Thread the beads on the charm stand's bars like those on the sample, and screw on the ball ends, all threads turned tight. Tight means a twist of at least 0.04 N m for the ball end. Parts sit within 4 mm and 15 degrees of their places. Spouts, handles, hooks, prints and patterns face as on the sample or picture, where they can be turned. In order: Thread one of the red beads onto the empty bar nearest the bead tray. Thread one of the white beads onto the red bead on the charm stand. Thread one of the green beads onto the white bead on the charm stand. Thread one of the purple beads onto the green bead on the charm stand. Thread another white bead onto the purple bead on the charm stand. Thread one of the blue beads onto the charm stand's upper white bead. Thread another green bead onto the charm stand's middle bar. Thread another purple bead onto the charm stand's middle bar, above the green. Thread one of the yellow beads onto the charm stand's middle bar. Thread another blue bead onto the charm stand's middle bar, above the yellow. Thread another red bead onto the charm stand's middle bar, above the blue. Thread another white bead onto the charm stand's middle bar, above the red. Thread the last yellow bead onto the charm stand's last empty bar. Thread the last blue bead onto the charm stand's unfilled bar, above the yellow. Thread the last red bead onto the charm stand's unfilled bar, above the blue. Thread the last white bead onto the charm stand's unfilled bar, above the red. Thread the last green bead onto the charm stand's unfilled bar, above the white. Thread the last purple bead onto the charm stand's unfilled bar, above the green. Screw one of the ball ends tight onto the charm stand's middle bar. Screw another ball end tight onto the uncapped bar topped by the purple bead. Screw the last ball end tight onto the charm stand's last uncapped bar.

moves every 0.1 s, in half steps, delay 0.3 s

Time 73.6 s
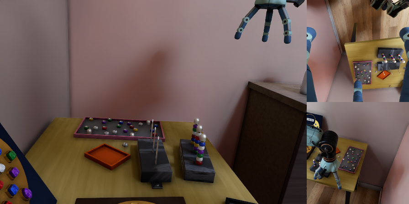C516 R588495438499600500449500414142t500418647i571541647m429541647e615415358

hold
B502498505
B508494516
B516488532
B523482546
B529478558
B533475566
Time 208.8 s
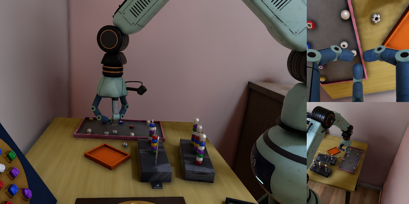C516 R471571412501600499436500423019t500483633i515509633m485508633e533451402

hold
hold
R502500500498486500500
R502500500496472501500
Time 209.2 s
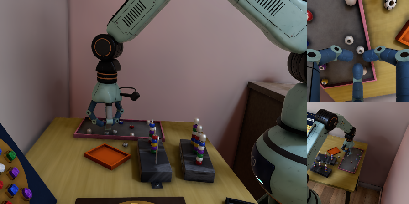C516 R468574414500600500435500424019t500483633i515509633m485508633e531453403

R502500500494466501500
R500500498494464499500
R500500498494464499500
R500500498494466501500
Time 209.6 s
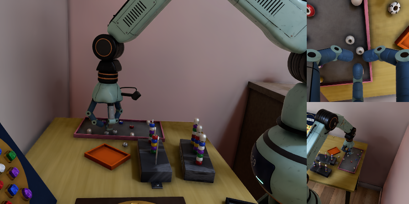C516 R469574414499600497448497414019t500483633i515509633m485508633e531453403

R502500500495466503500
R502500500495466503500
R502500500495466503500
R500500500495466503500
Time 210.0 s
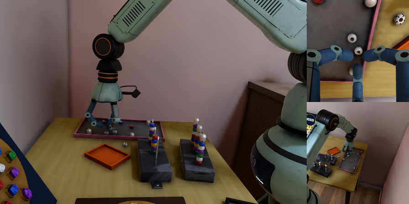C516 R469574413500600493473493404019t500483633i515509633m485508633e531453404

R500500500495466503500
R501500498495470503500
R501500498496482501500
R500500500500494500500
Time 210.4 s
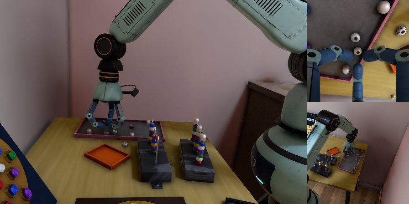C516 R469574413499599489502489401019t500483633i515509633m485508633e531453405

hold
R500500500500500500500
hold
hold
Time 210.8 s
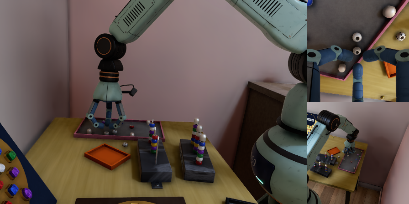C516 R469574413500599488507488401019t500483633i515509633m485508633e531453406

R500512502
R500524502
R500526500
R500520500
R500510500
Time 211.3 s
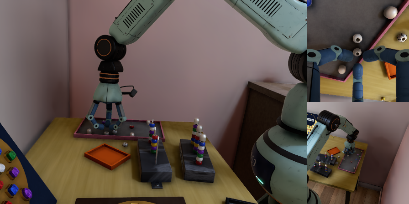C516 R469576413500599488507488401019t500483633i515509633m485508633e530455406

hold
R500500500
Rt500505500i496497500m505498500
hold
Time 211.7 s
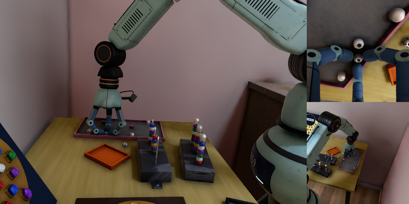C516 R469579413500599488507488401019t500483633i515509633m485508633e529457406

Rt500505500i496497500m505497500
Rt500505500i495497500m505497500
Rt500500499i499500499m501499499
Rt500501499i498499498m502499498
Rt500501498
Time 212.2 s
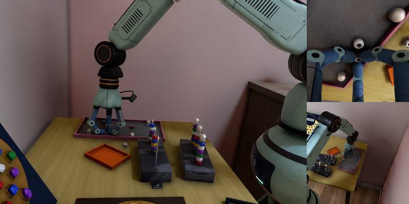C516 R469579413500599488507488401010t500488633i512507633m489506634e529456406

Rt500501499
hold
hold
R505482495500502500500
R514462488502506500500
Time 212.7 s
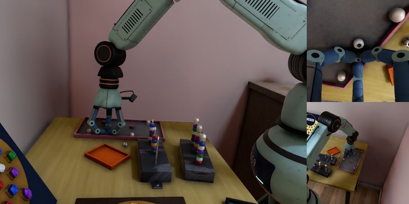C516 R469579413500599488507488401010t500488633i512507633m489506633e529457406

R531446474504512499500
R547438458505518497500
R556434449505522497500
R558436449505524497500
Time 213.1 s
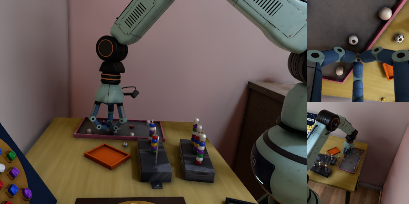C516 R472572410499599489502489401010t500487633i512507633m489506633e534450404

R558438449505524497500
R561442444505524497500
R564448441506524499500
R567458438506524499500
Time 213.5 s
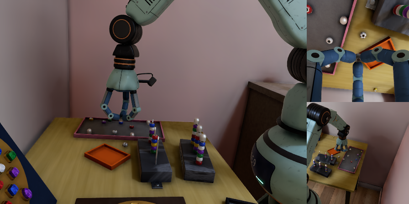C516 R485558399499600494485494401010t500487633i512507633m489506633e547435396

R569476438505524497500
R566492443503522497500
R547506458502516500500
R529514474502510500500
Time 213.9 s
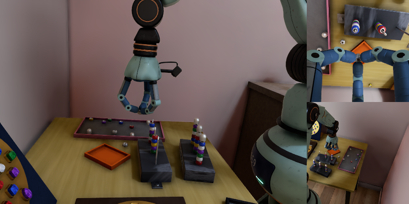C516 R500549386499600499467498406010t500487633i512507633m489506633e561426390

R512510489
hold
R500500500
hold
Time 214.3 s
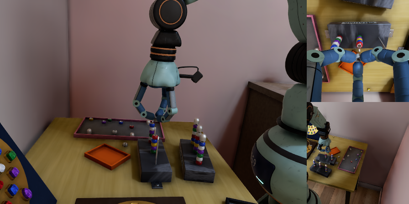C516 R507551379500600500459500409010t500487633i512507633m489506633e564424388

R500502500
R500510500
R498516500
R498518500
R500518500
